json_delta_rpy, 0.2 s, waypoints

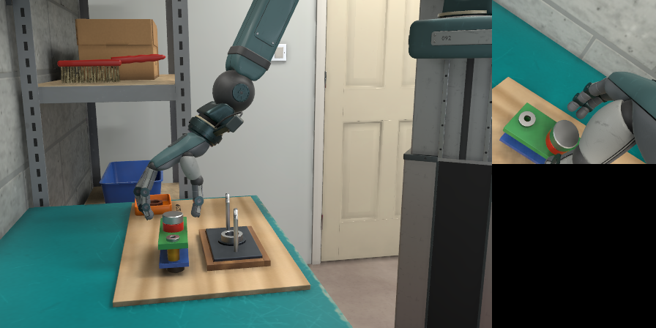R 587 -398 99, 16 11 -98, 60 -80 1, 64, tips 15 7 124, 24 86 126, 6 86 125. Base. Camera 1235 104 350, -86 -47 -21, -48 88 -1

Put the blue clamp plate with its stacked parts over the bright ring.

{"arm": {"position": {"x": -0.3, "y": -0.3, "z": -35.0}, "rotation": {"roll": -0.1, "pitch": -0.1, "yaw": 0.0}, "grip": 0.67, "thumb": {"thumb_x": 0.0, "thumb_y": -0.5, "thumb_z": 0.0}, "index": {"index_x": -0.1, "index_y": -0.1, "index_z": 0.0}, "middle": {"middle_x": 0.0, "middle_y": -0.2, "middle_z": 0.1}}}
